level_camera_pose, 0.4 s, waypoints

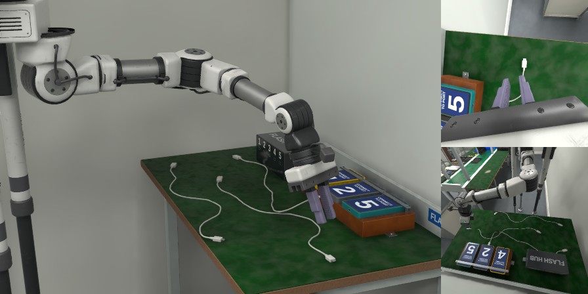R 214 581 1389, 29 93 -23, -76 8 -64, 20. Base. Camera 1403, -1 29 96, 100 2 0
R554645597529593477424508436020 B500500500

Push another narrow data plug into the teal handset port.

R553649592516593467410500457020
